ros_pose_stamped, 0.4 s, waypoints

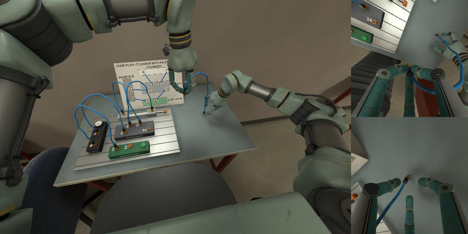R 580 -313 76, 28 15 -95, -84 -43 -32, 44, tips 0 -30 147, 26 15 147, -26 15 147. L 463 -116 322, -1 -14 -99, 82 -56 7, 8, tips 0 12 146, 10 -5 146, -11 -7 146. Base. Head -10 48. Camera 104 -16 581, 66 -11 -75, -17 -98 0
right_pose: {position: {x: 0.5800, y: -0.3132, z: 0.0756}, orientation: {x: -0.842, y: 0.515, z: -0.081, w: 0.140}}
right_gripper: {position: 0.0442}
right_thumb: {thumb_x: 0.0000, thumb_y: -0.0301, thumb_z: 0.1468}
right_index: {index_x: 0.0261, index_y: 0.0147, index_z: 0.1469}
right_middle: {middle_x: -0.0262, middle_y: 0.0152, middle_z: 0.1467}
left_pose: {position: {x: 0.4627, y: -0.1156, z: 0.3223}, orientation: {x: 0.883, y: 0.464, z: -0.039, w: 0.058}}
left_gripper: {position: 0.0080}
left_thumb: {thumb_x: 0.0000, thumb_y: 0.0122, thumb_z: 0.1457}
left_index: {index_x: 0.0096, index_y: -0.0054, index_z: 0.1458}
left_middle: {middle_x: -0.0110, middle_y: -0.0066, middle_z: 0.1459}
base: {forward: 0.0000, left: 0.0000, turn_left: 0.000}
head: {pan: -0.175, tilt: 0.838}

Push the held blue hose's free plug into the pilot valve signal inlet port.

right_pose: {position: {x: 0.5907, y: -0.2990, z: 0.0429}, orientation: {x: -0.839, y: 0.519, z: -0.073, w: 0.147}}
right_gripper: {position: 0.0272}
right_thumb: {thumb_x: 0.0000, thumb_y: -0.0213, thumb_z: 0.1446}
right_index: {index_x: 0.0169, index_y: 0.0092, index_z: 0.1441}
right_middle: {middle_x: -0.0170, middle_y: 0.0098, middle_z: 0.1440}
left_pose: {position: {x: 0.4626, y: -0.1156, z: 0.3227}, orientation: {x: 0.883, y: 0.464, z: -0.039, w: 0.058}}
left_gripper: {position: 0.0000}
left_thumb: {thumb_x: 0.0000, thumb_y: -0.0005, thumb_z: 0.1394}
left_index: {index_x: -0.0069, index_y: 0.0037, index_z: 0.1350}
left_middle: {middle_x: 0.0056, middle_y: 0.0033, middle_z: 0.1354}
base: {forward: 0.0001, left: 0.0000, turn_left: 0.000}
